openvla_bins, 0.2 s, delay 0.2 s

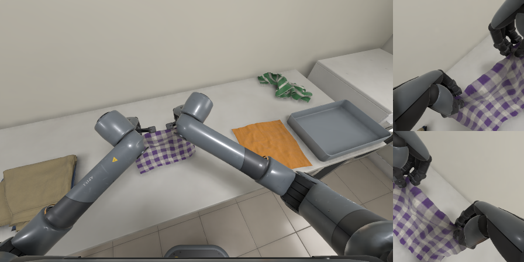R -57 -15 689, 0 62 79, -43 -71 56, 0, tips 17 43 121, 25 58 125, 6 60 124, -13 54 121. L -224 29 653, -2 62 78, 27 76 -60, 0, tips 17 -42 122, 24 -58 125, 6 -58 124, -13 -52 121. Base. Head 0 52. Camera 1503, 0 -62 -78

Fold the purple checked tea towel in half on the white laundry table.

128 128 128 128 128 128 0 128 128 128 128 128 128 128 128 128 128 128 128 128 128 128 127 128 128 0 128 128 128 128 128 128 128 128 128 128 128 128 128 128 128 128 128
